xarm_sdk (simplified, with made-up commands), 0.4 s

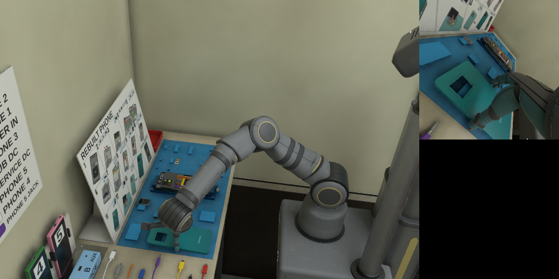R 455 157 17, 0 -1 -100, -1 -100 1, 80, tips 13 -6 104, 18 85 105, 3 86 106. Base. Camera 265 979 928, 12 -81 -57, -99 -16 3
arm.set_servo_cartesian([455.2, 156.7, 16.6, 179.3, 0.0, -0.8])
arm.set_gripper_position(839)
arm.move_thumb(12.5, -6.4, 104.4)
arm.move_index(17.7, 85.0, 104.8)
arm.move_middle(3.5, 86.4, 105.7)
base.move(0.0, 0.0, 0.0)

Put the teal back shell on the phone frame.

arm.set_servo_cartesian([465.4, 93.4, 55.7, 179.5, -0.9, -0.7])
arm.set_gripper_position(683)
arm.move_thumb(13.2, 3.6, 106.2)
arm.move_index(17.0, 76.6, 106.6)
arm.move_middle(3.5, 85.8, 105.9)
